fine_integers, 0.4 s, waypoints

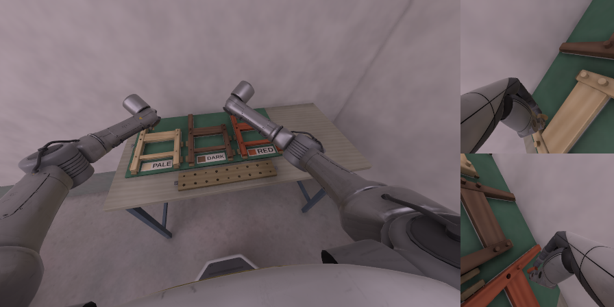R 843 -182 109, 12 -30 -95, 94 35 1, 0, tips 17 40 134, 17 63 135, 7 48 68, -11 46 60. L 872 302 75, 6 31 -95, -98 18 0, 1, tips 16 -38 134, 17 -61 135, 7 -49 68, -11 -46 60. Base. Camera 134 -13 637, 63 -11 -77, -17 -98 0
84297,-18159,10887,16379,23458,-2586,0,1677,3986,13434,1705,6315,13507,738,4819,6781,-1079,4639,6031,87155,30194,7501,-18434,22104,2966,80,1645,-3772,13402,1732,-6065,13533,712,-4878,6755,-1103,-4620,6023,0,0,0

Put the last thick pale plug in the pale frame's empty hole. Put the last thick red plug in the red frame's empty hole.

82995,-17684,6911,16335,23121,-1862,0,1654,4770,13172,1791,5568,13257,733,4818,6768,-1078,4647,6034,83478,35975,6316,-18423,22063,2874,0,1543,-4575,13130,1857,-5243,13252,708,-4874,6736,-1101,-4623,6016,-5,-1,0
